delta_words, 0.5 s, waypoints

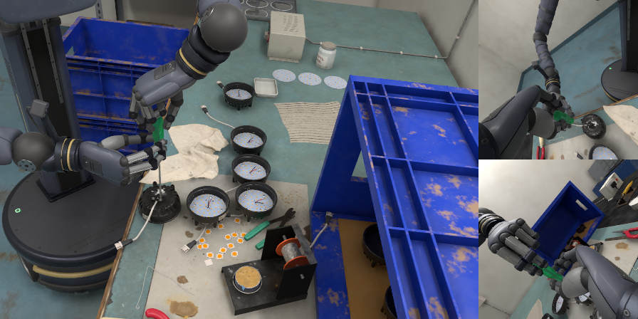R -108 540 630, 81 0 59, 59 0 -81, 12, tips 16 34 124, 24 61 125, 6 60 125, -10 42 57, -22 41 51. L -102 494 633, 0 100 0, 99 0 12, 11, tips 14 -34 124, 24 -59 125, 6 -61 125, -10 -43 56, -22 -41 51. Camera 743, 6 67 74, 100 -9 0

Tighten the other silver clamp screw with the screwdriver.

R down 3 tipaway 0 close 12t501518493i498491497m499489495r500501499l500501499 L down 1 tipaway 0 open 5t500503500i500497500m500496500r500501500l501501500
